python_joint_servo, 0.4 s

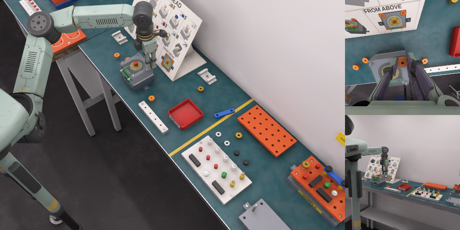R joints -34 112 86 89 68 94 -30, 744 -128 119, 0 0 -100, -45 -89 0, 23. Torso joints 567. Base. Camera 44 -779 1144, 44 34 -83, 58 -81 -3
arm.servo_j([-0.586, 1.962, 1.498, 1.554, 1.179, 1.646, -0.532])
arm.gripper.move(0.023)
torso.move(0.567)
base.move(0.000, 0.000, 0.000)

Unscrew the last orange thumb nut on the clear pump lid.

arm.servo_j([-0.586, 1.953, 1.491, 1.553, 1.186, 1.651, -1.406])
arm.gripper.move(0.014)
